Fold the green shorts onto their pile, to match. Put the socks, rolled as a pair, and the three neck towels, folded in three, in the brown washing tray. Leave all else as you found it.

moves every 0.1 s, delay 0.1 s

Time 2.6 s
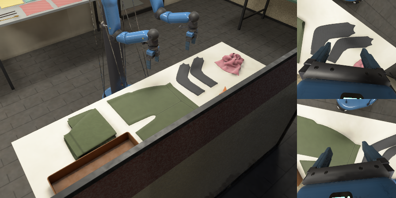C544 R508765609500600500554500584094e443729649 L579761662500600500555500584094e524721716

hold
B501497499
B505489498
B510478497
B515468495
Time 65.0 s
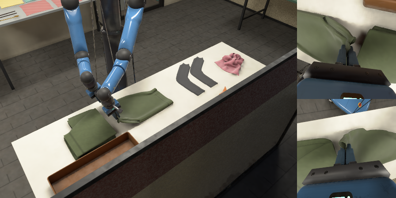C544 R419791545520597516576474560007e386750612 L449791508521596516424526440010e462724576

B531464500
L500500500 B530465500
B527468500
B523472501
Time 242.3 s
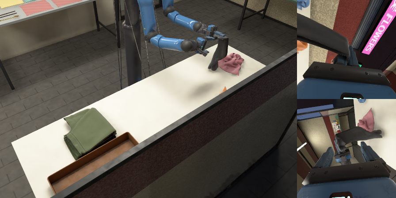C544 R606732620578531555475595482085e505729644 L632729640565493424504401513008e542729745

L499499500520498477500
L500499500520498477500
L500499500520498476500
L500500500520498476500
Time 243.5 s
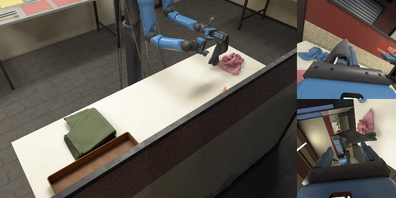C544 R606732620578531555475595482085e505729644 L632729640565493424425477438008e542729745

L499500500520498476500
L500500500520498477500
L500500500520498476500
L500499500520497476500
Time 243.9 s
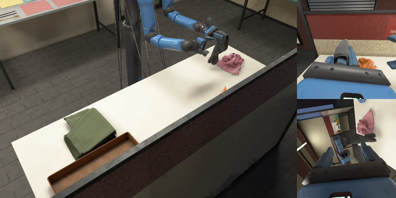C544 R606732620578531555475595482085e505729644 L632729640565493424427524436008e542729745

L500500500520498477500
L500500500514499484500
L500499501506499493500
hold
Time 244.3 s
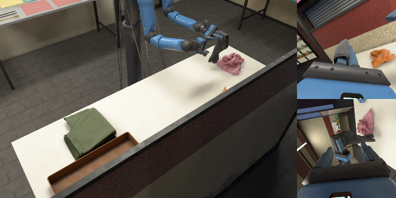C544 R606732620578531555475595482085e505729644 L632729640565493424441558444008e542729745

L499500500
hold
hold
hold
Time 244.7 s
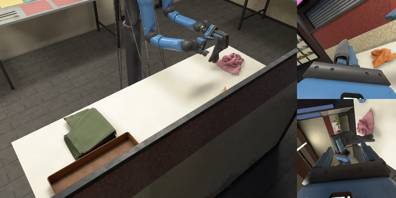C544 R606732620578531555475595482085e505729644 L632729640565493424441559444008e542729745

hold
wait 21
L500500500508499491500
L500500500515499482500
L500499500518498480500
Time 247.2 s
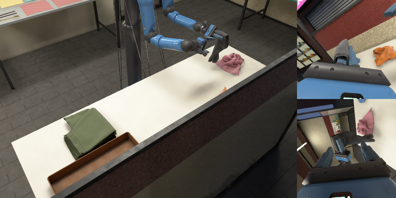C544 R606732620578531555475595482085e505729644 L632729640565493424448568449008e542729745

L500499500518498479500
L500500500518498479500
L500500500518498480500
L500500500518498480500
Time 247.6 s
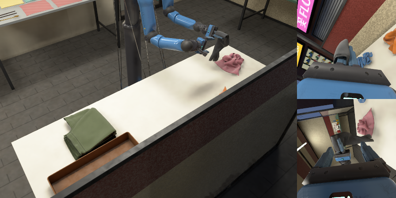C544 R606732620578531555475595482085e505729644 L632729640565493424475592470008e542729745

L500500501518498479500
L500500501518498479500
L500499500516498481500
L500499500510499489500
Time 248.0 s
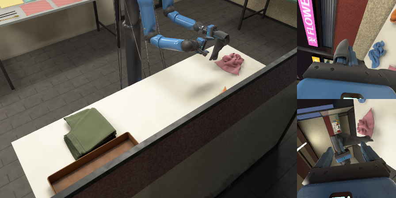C544 R606732620578531555475595482085e505729644 L632729640565493424506600496008e542729745

hold
hold
L499500500500500500500
L499501500501500499500
